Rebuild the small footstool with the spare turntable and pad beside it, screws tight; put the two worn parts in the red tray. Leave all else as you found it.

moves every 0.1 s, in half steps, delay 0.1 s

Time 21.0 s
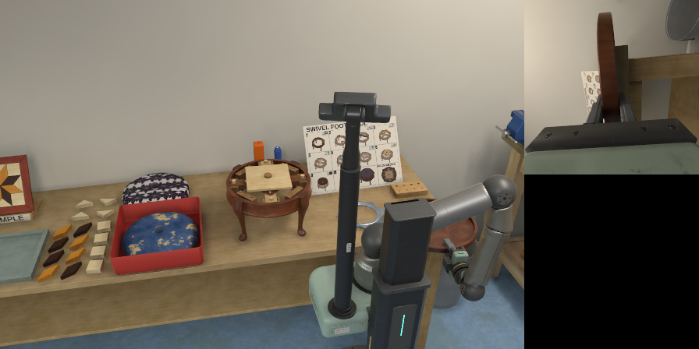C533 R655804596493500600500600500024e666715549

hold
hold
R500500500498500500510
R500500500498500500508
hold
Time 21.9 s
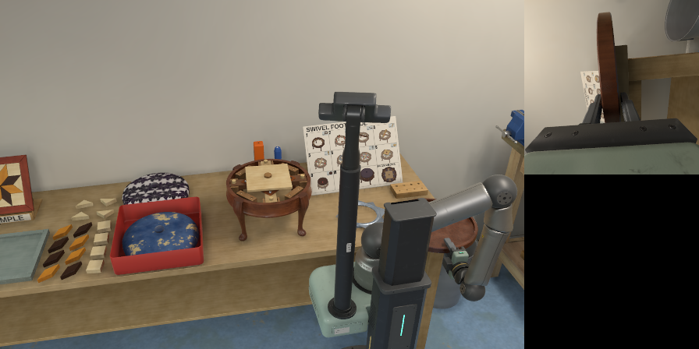C533 R655804595493501600500600499032e666714549

R505498431
R501488438500492500500e489488441
R498470450500480498500e478468454
R494454468500470496518
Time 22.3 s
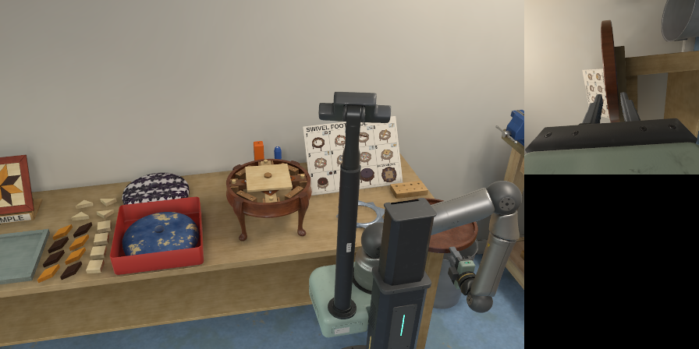C533 R655803582491500600500600499032e665714539

R488442495498464496500
R485436517498462496500
R485436535498462494500
R482442550497464492500
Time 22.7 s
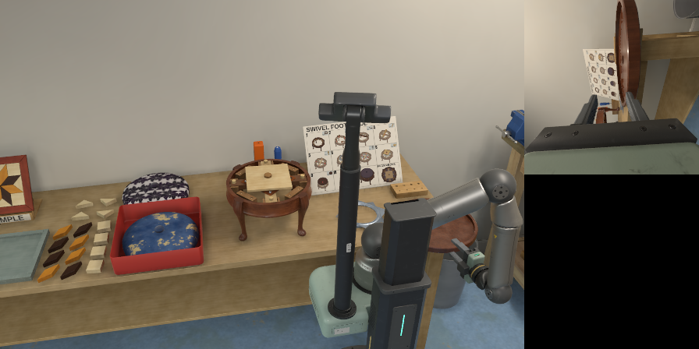C533 R653791579466503594503600498050e658702542

R479448560499464492500
R475452568499464490500
R469452573499464488500
R460452573499464486500
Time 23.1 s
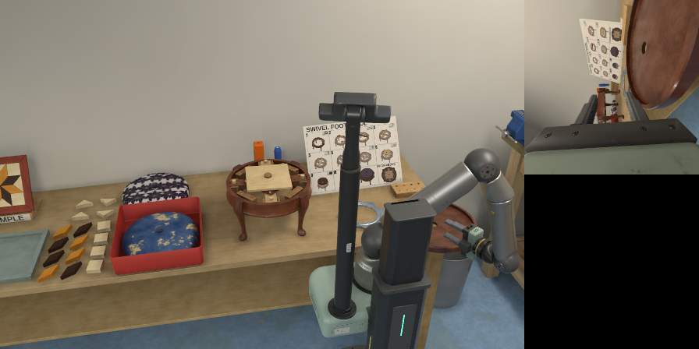C533 R649779592442507581510599498050e649691554

R452454574499466484500
R444454575499468484500
R438454575501468484500
R433454571501472482500
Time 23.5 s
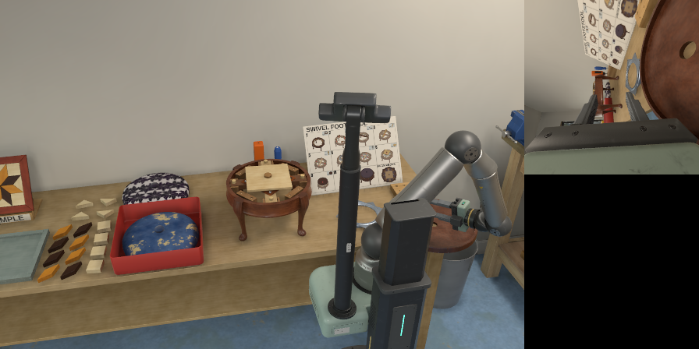C533 R638769608424516563522598501050e637682564

R429456568501474482500
R425458564503476482500
R423458564502478480500
R418460558502480478500
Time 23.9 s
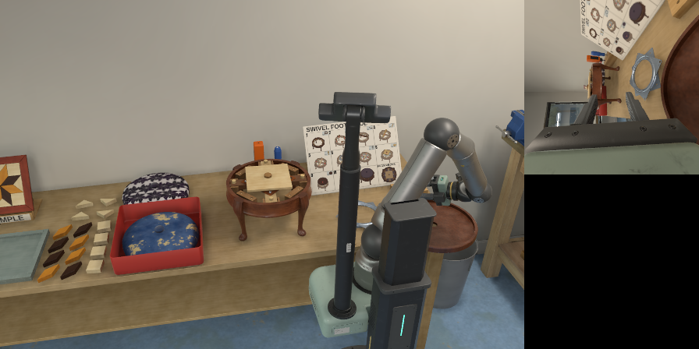C533 R623759623415527546534594508050e622674568

R416462557502482478500
R414466553502484478500
R411468547502484478500
R407470543504486478500
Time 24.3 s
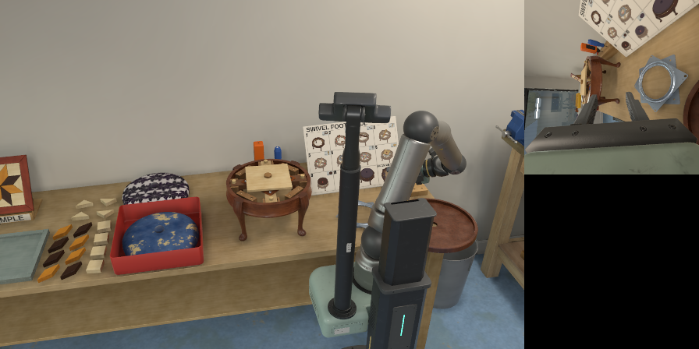C533 R604751636416541534548586515050e606668567

R405472539504490476500
R402474532502492476500
R400478526502492476500
R397484520502494474500
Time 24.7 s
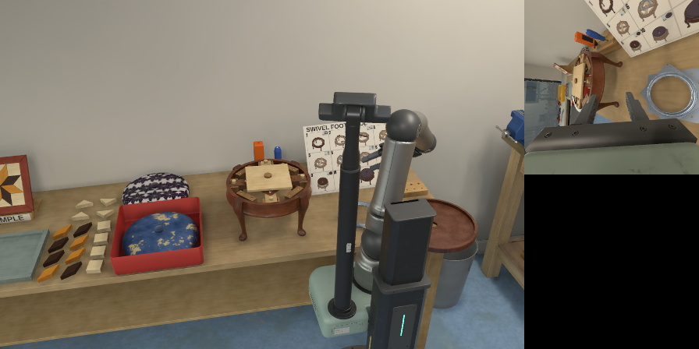C533 R583745645422556527562576522050e592664562

R395488514500496472500
R396490508500496472500
R396492504500496472500
R394496500498498472500
